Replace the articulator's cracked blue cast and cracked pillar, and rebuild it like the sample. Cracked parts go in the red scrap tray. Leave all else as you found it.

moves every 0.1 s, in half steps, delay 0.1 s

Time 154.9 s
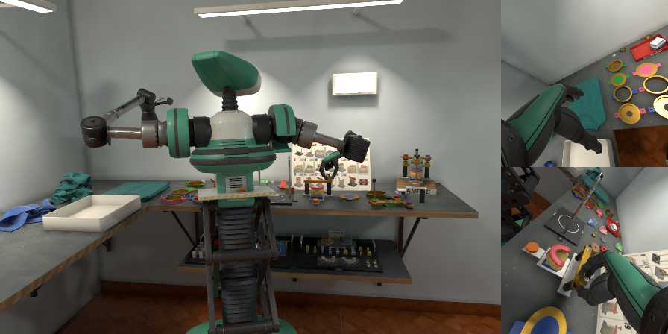C510 R596600713500600500402500521017t515532623i524564625m506564625r490542556l478542551e605550631 L385541703500600500515500401096t515512623i521394624m504394625r487393622l472396602e353525608

R497498503502380501500
R497498501502380501500t502517495m500494498r500501499
R496498500502386501500t501516495e478418586 Le498500499
R496498498500402500500t501510497i499493497m500497498
R494500498500428500500t501511497m500496498
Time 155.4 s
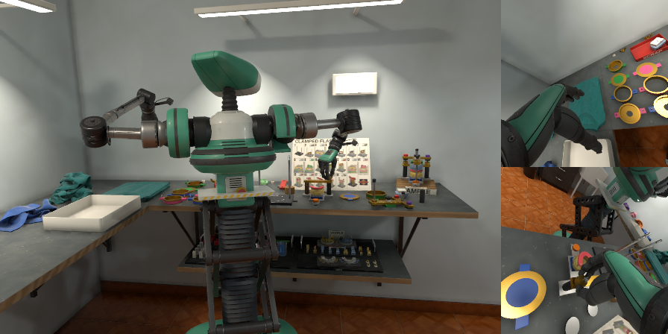C510 R596600714500600500432500427017t516532623i524565625m506564625r490543556l478542551e604526657 L385541703500600500515500401096t515512623i521394624m504394625r487393622l472396602e353525608

R497500497500460500500t501514496i499492498m500495498
Rt500516495i498491498
Rt500518494i498490497m500494498
hold
R500498500500500500500
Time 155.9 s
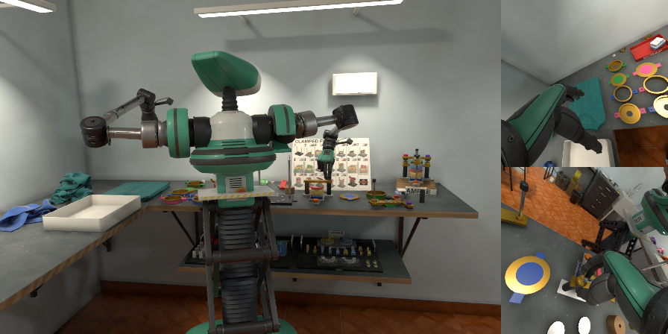C510 R596600713500600499461499408017t516531624i524564625m506563625r490543556l478542551e602523662 L385541703500600500515500401096t515512623i521394624m504394625r487393622l472396602e353525608

hold
hold
hold
hold
R498500499500502500500t501509498i499495499m500497499
R498498499502508501500t500499500i500499500m500499500
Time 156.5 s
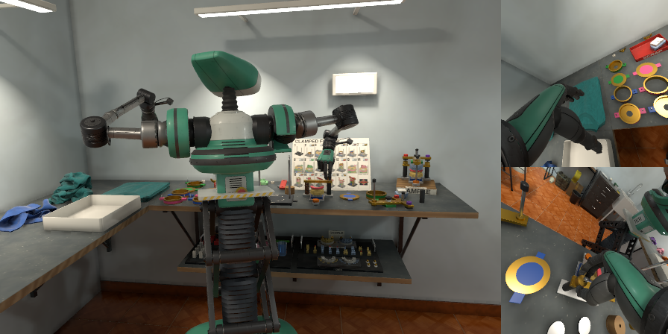C510 R596600714500600499461499408017t515531624i524564625m506563625r490543556l478542551e602523662 L385541703500600500515500401096t515512623i521394624m504394625r487393622l472396602e353525608

R498496499500530500500i500501500m500501500
R500496500500556500500t500499500i500502500m500502500
R503490499500586500500t500499500i500502500m500503500
R503486497500606500500t500498500i500502500m500504500
R502486494500614500500t500495500i500504500m500505500r500498504l501498502e516606398
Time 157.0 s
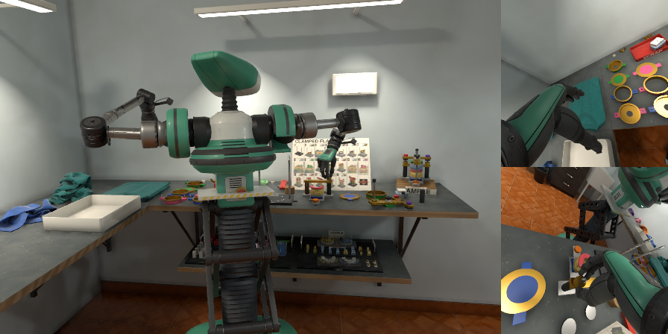C510 R596598714500600500424500435022t515529624i524567625m506566625r490543556l478542551e604527656 L385541703500600500515500401096t515512623i521394624m504394625r487393622l472396602e353525608

R502490494500616500500t500495500l500499503e501616399
R503492493498618499500m500503500r500498507l501498506e487604395
R500494494499618502500t500498500l500500504e475590397
R500498494497618501500r500500503l500500502
R500500496498618499500r500500502l500500502
